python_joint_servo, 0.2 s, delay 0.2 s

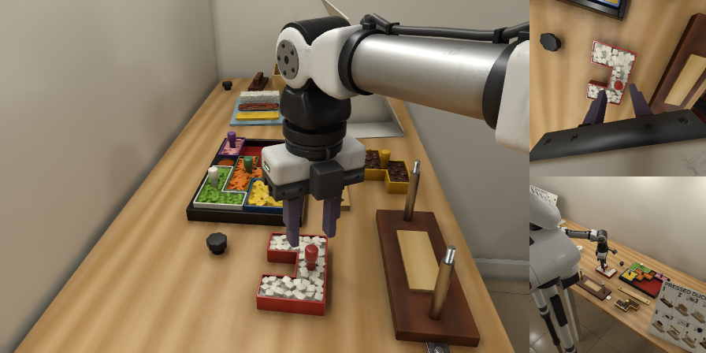R joints -91 96 92 131 -93 -84 11, 569 158 84, 0 0 -100, -77 -64 0, 40. Torso joints 675. Base. Camera 469 554 407, 33 -80 -51, -93 -36 -4
arm.servo_j([-1.589, 1.671, 1.611, 2.278, -1.622, -1.470, 0.190])
arm.gripper.move(0.040)
torso.move(0.675)
base.move(0.000, 0.000, 0.000)

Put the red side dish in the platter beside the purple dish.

arm.servo_j([-1.581, 1.619, 1.702, 2.275, -1.524, -1.434, 0.181])
